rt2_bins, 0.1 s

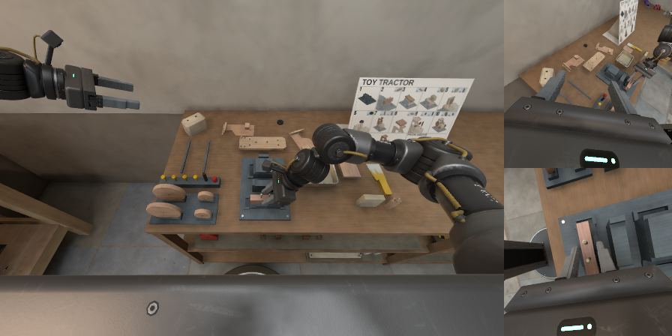R 402 -48 843, 1 50 -87, 100 -1 0, 32. L 558 317 1125, 43 -75 -50, -86 -50 0, 80. Base. Head 0 55. Camera 123 0 1413, 57 0 -82, 0 -100 0

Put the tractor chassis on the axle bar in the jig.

0 128 127 139 128 129 127 181 128 128 128 128 128 128 70 128 128 128 128 128
